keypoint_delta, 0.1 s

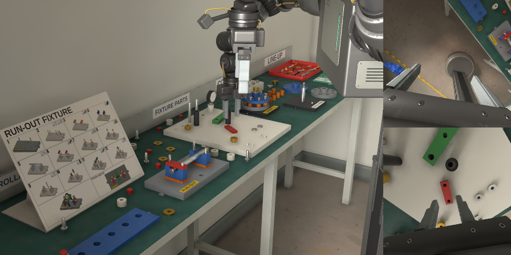R 152 713 1951, 0 100 0, 91 0 41, 38. L 110 339 1150, 0 100 0, 2 0 100, 110. Base. Camera 781, 0 37 93, 100 0 0

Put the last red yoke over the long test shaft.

R500503500 L500500501501500499501500499 B500500500
